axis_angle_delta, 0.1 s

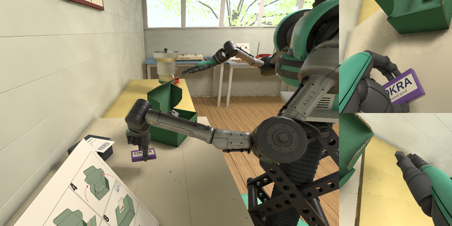R 445 -212 214, 20 -1 -98, 98 -4 20, 29, tips 55 104 74, 27 143 97, 4 153 102, -18 145 98, -40 123 85. L 535 301 75, 0 0 -100, -57 82 0, 47, tips 15 -15 124, 24 -77 126, 6 -78 125, -10 -42 56, -22 -42 51. Base. Camera 252 805 470, 32 -86 -40, -94 -34 -1

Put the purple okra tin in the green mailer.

right position: 0.0 0.0 0.0; gripper: 2.9; thumb: 0.1 -0.1 0.1; index: 0.0 0.0 0.0; middle: 0.0 0.0 0.1; ring: 0.0 -0.1 0.1; little: 0.0 0.0 0.0
left position: -2.2 -3.6 1.6; rotation: 0.00 0.00 1.00 8.5; gripper: 3.2; thumb: 0.1 -1.8 -0.3; index: -0.1 1.0 -0.2; middle: 0.0 0.9 -0.2; ring: 0.0 0.0 0.1; little: 0.0 0.0 0.0
base: 0.0 0.0 0.0
